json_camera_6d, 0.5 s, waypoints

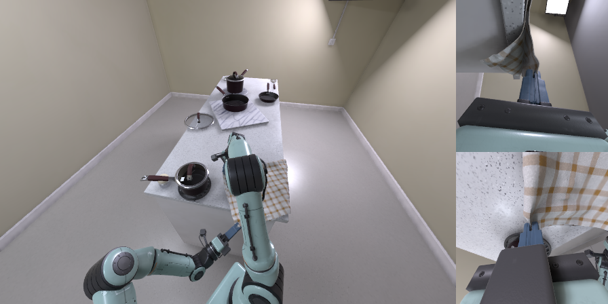R -12 102 814, -22 67 71, 54 69 -49, 3. L 43 332 675, 76 -54 36, -4 -60 -80, 2. Camera 1623, 0 -72 -69
{"right": {"position": [-0.012, 0.102, 0.814], "rotation": [0.814, -0.271, 0.514, 0.537, 0.689, -0.487], "gripper": 0.003}, "left": {"position": [0.043, 0.332, 0.675], "rotation": [-0.648, -0.596, 0.474, -0.038, -0.596, -0.802], "gripper": 0.002}}

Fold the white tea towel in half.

{"right": {"position": [-0.011, 0.088, 0.828], "rotation": [0.805, -0.400, 0.438, 0.504, 0.851, -0.150], "gripper": 0.005}, "left": {"position": [0.035, 0.292, 0.670], "rotation": [-0.647, -0.532, 0.547, -0.003, -0.715, -0.699], "gripper": 0.000}}
